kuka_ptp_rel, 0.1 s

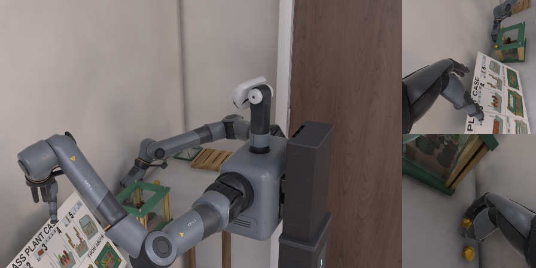R joints 65 54 -68 99 88 -48 -23, 607 -55 18, 11 -3 -99, 25 97 0, 31, tips 17 23 123, 26 71 124, 6 71 124, -13 40 66. L joints 13 86 33 92 109 -103 -25, 450 499 334, 1 -1 -100, -76 64 -1, 96, tips 17 13 122, 29 -106 123, 6 -107 125, -18 -107 121. Torso joints 572. Camera -452 1289 1015, 44 -81 -39, -88 -47 -3

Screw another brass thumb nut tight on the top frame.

R: GRIP(25.2)
R: SET_thumb({thumb_x 0.1, thumb_y 1.7, thumb_z 0.0})
R: SET_index({index_x -0.2, index_y -2.3, index_z 0.0})
R: SET_middle({middle_x 0.0, middle_y -2.4, middle_z 0.0})
